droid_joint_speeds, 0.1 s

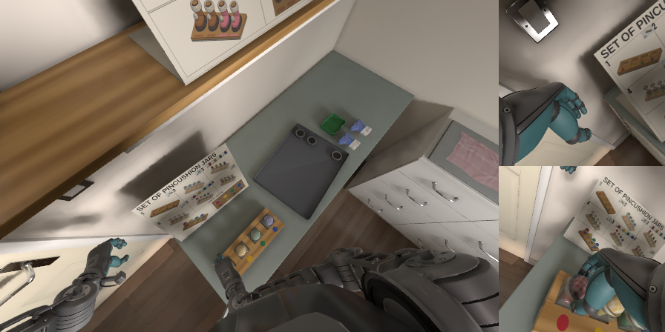R joints -6 11 -89 105 -40 -81 71, 111 119 82, 0 0 -100, 95 32 0, 50, tips 15 13 124, 24 79 125, 6 79 125, -10 42 57. L joints -23 117 -41 138 -12 -45 134, 296 429 209, 0 2 -100, -96 -28 -1, 29, tips 15 -25 124, 24 -69 125, 6 -69 126, -10 -40 66. Torso joints 614. Base. Head -19 69. Camera 213 -18 872, 34 -12 -93, -33 -94 0

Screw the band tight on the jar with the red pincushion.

[0.00, -0.01, -0.01, -0.01, 0.00, 0.00, 0.01, 0.46, 0.000, -0.033, 0.000, 0.001, 0.030, -0.001, 0.000, 0.030, 0.000, 0.000, 0.000, 0.000, 0.01, 0.01, -0.02, 0.00, -0.01, 0.00, 0.01, 0.69, 0.000, 0.000, 0.000, 0.000, 0.000, 0.000, 0.000, 0.000, 0.000, 0.000, 0.000, 0.000, 0.000, 0.000, 0.000, 0.00, 0.00, 0.00]
